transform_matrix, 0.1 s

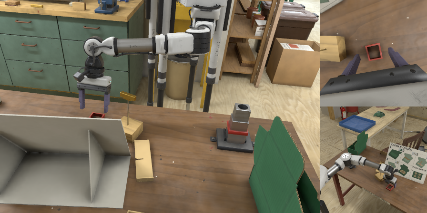R 562 -552 60, 22 -12 -97, -44 -90 1, 82. Base. Camera 1378 -547 609, -79 24 -56, 26 96 5
matrix: 0.868 -0.444 0.222 0.562 -0.428 -0.896 -0.117 -0.552 0.251 0.006 -0.968 0.060; gripper: 0.082
base: 0.000 0.000 0.000

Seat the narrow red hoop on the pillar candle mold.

matrix: 0.868 -0.444 0.222 0.562 -0.428 -0.896 -0.117 -0.552 0.251 0.006 -0.968 0.053
